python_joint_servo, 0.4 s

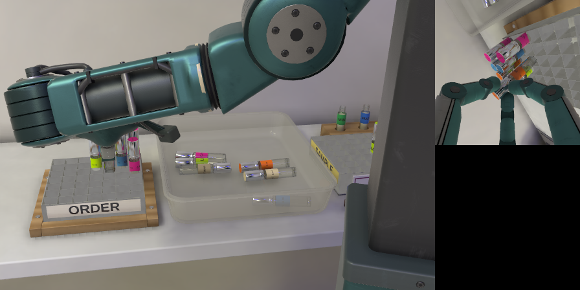R joints -103 28 49 -72 -107 -29, 188 464 113, 70 36 -62, -68 62 -40, 12, tips 0 -20 152, 9 5 150, -11 6 152. Torso joints 812. Base. Camera -459 135 427, 88 21 -43, 24 -97 1
arm.servo_j([-1.803, 0.485, 0.860, -1.265, -1.860, -0.504])
arm.gripper.move(0.012)
arm.move_thumb(0.000, -0.020, 0.152)
arm.move_index(0.009, 0.005, 0.150)
arm.move_middle(-0.011, 0.006, 0.152)
torso.move(0.812)
base.move(0.000, 0.000, 0.000)

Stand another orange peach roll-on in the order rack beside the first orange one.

arm.servo_j([-1.804, 0.470, 0.922, -1.282, -1.876, -0.551])
arm.gripper.move(0.000)
arm.move_thumb(0.000, -0.013, 0.149)
arm.move_index(0.006, 0.003, 0.149)
arm.move_middle(-0.006, 0.000, 0.149)
